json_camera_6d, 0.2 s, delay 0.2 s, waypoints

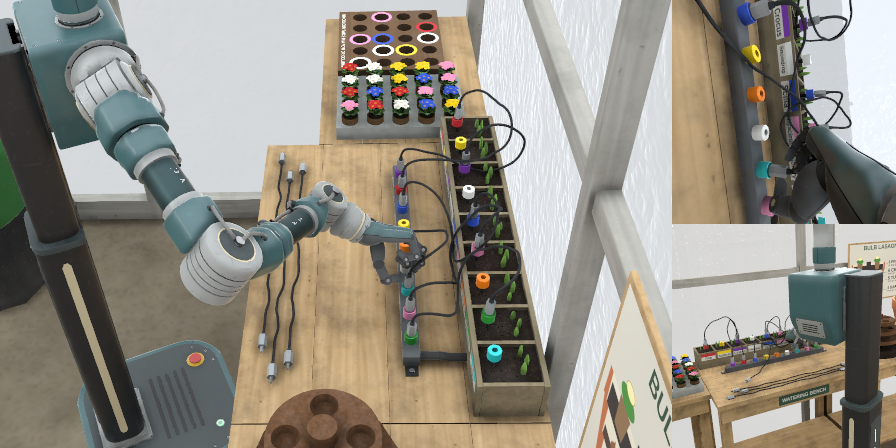R 137 104 1560, 39 91 12, 87 -41 29, 14, tips 17 26 107, 17 68 108, 6 43 74, -10 40 69, -21 39 59. Base. Camera 1192, -3 -74 -67
{"arm": {"position": [0.137, 0.104, 1.560], "rotation": [-0.310, 0.007, 0.951, 0.867, -0.408, 0.286], "gripper": 0.014, "thumb": [0.017, 0.026, 0.107], "index": [0.017, 0.068, 0.108], "middle": [0.006, 0.043, 0.074], "ring": [-0.010, 0.040, 0.069], "little": [-0.021, 0.039, 0.059]}, "base": [0.000, 0.000, 0.000]}

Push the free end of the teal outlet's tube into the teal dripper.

{"arm": {"position": [0.114, 0.060, 1.562], "rotation": [-0.312, 0.005, 0.950, 0.867, -0.407, 0.286], "gripper": 0.014, "thumb": [0.017, 0.026, 0.107], "index": [0.017, 0.069, 0.108], "middle": [0.006, 0.044, 0.075], "ring": [-0.009, 0.040, 0.069], "little": [-0.021, 0.040, 0.060]}, "base": [0.000, 0.000, 0.000]}
